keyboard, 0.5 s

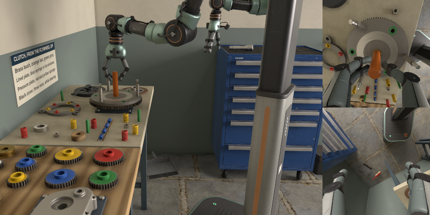R 283 228 1652, 0 100 0, -54 0 -84, 126, tips 0 -75 146, 12 74 147, -12 74 147. L -200 314 1322, -5 100 -2, 100 5 -3, 22, tips 0 20 144, 12 -19 145, -12 -20 146. Base. Camera 455, 0 32 95, 100 -1 0

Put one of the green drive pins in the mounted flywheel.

L> a4 r45 s16 q1 x3 thumb 0 0 1 index 0 0 1 middle 0 1 1
